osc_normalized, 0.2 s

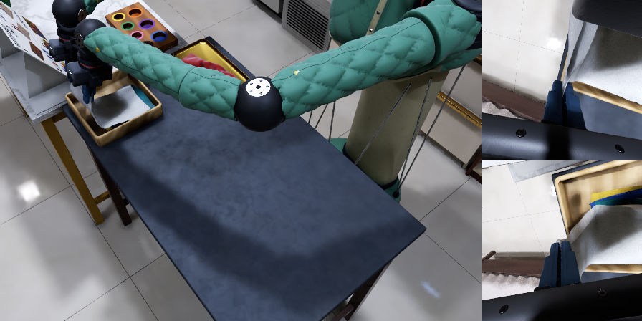R 920 -387 168, 30 11 -95, -95 -10 -31, 2. L 908 -279 170, 31 -3 -95, -94 -12 -31, 2. Base. Camera 992 712 1104, -30 -50 -81, -86 51 0

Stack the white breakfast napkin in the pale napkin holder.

[-0.114, -0.004, -0.030, 0.000, 0.000, 0.000, 1.00, -0.113, -0.004, -0.031, 0.000, 0.000, 0.000, 0.92, 0.000, 0.000, 0.000]
